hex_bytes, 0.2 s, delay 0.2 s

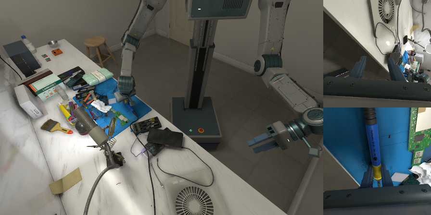R -246 691 688, -24 91 33, -80 0 -59, 16. L 331 567 301, -76 65 -7, -65 -75 9, 49. Camera 715, -3 74 67, 100 4 0

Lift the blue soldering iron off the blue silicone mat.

7AA96963572A83672AFFF8008008008008008008DB
